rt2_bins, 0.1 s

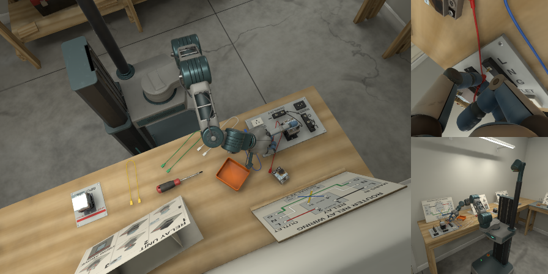R 410 -432 922, 68 -1 -73, -2 100 -4, 1, tips 0 -7 156, -23 0 98, 0 13 156, -126 0 136. Base. Camera 77 -739 1996, 8 38 -92, 93 -37 -7

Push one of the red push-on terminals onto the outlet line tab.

0 128 129 127 128 128 128 255 128 128 128 128 128 128 128 128 128 128 128 128 128 128 128
